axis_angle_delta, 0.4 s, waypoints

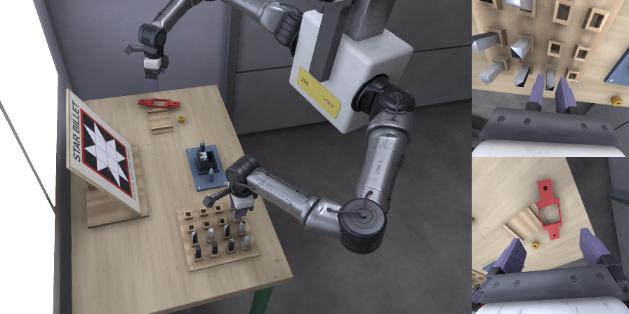R 465 -452 139, 0 0 -100, -60 -80 0, 94. L 468 161 72, 0 0 -100, -25 -97 0, 23. Camera 862 683 1034, -38 -55 -75, -86 51 7

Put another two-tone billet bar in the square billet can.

right position: 0.0 0.0 0.0
left position: 0.0 0.0 0.2; rotation: 0.04 -0.99 -0.10 0.1; gripper: 0.9
